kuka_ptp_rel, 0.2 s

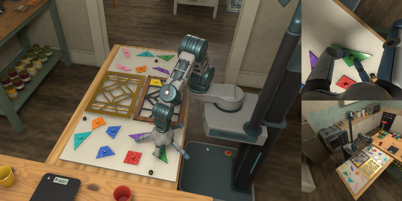R joints -1 -70 24 108 0 48 -10, 352 357 885, 0 0 -100, 17 99 0, 25, tips 0 -22 157, 124 0 138, 0 22 157, -124 0 138. Torso joints 574. Base. Camera 242 1056 1894, 16 -70 -70, -98 -22 0

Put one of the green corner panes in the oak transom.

PTP_REL {A1 -0.03, A2 0.07, A3 0.34, A4 0.02, A5 -0.02, A6 -0.32, A7 -0.02}
GRIP(25.6)
